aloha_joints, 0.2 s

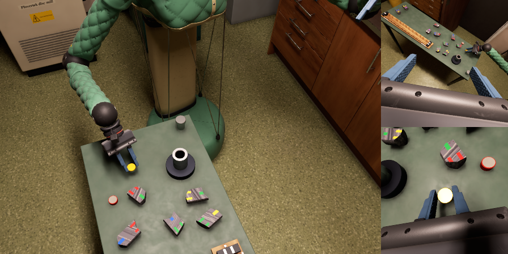R joints -22 30 24 126 -139 67 -4, 556 -534 48, 68 6 -73, 9 -100 0, 31. L joints 72 28 -33 107 -88 89 -3, 742 35 623, 19 -76 -62, -96 -26 3, 110. Torso joints 803. Camera 1204 -659 1125, -51 30 -80, 50 87 0
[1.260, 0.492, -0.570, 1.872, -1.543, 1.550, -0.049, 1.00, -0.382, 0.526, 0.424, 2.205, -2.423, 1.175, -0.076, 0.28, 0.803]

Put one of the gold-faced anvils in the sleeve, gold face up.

[1.257, 0.493, -0.570, 1.873, -1.544, 1.549, -0.050, 1.00, -0.342, 0.553, 0.426, 2.256, -2.407, 1.255, -0.035, 0.21, 0.804]
